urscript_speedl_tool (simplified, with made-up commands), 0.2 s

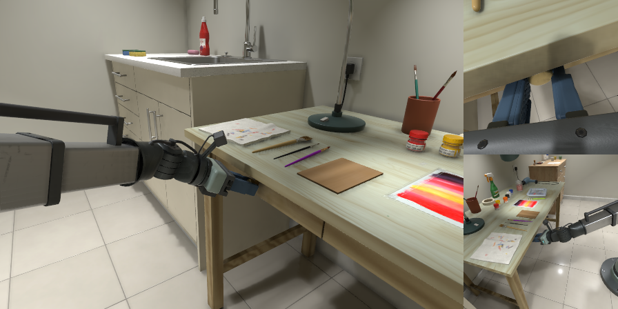R 43 323 603, 82 46 34, 39 0 -92, 27. Camera 345, 0 37 93, 100 -1 0

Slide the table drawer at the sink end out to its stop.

speedl(in_tool([-0.031, 0.011, -0.060, 0.00, 0.00, 0.00]), a=5)
rq_move(255)
